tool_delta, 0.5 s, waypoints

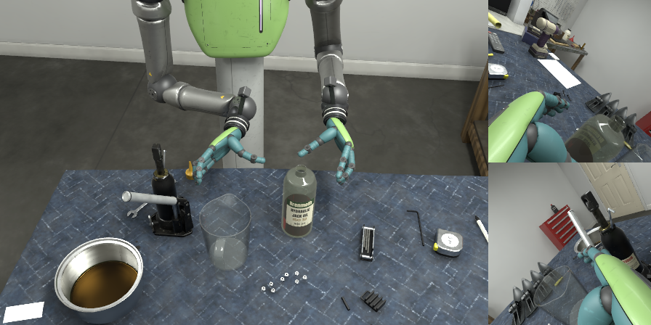R -48 838 847, 36 26 -90, -92 -5 -38, 96, tips 15 -36 106, 21 130 107, 4 130 108, -13 131 104, -31 125 83. L 168 839 873, -66 34 -67, -72 -1 70, 96, tips 15 12 123, 21 -106 124, 4 -106 125, -13 -107 122, -28 -104 102. Camera 1006, -2 69 73, 100 2 0

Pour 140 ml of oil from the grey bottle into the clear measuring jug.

R451496508495493506500t500500500i500500500m500500500r500500500l500500501 L498500501500500500500
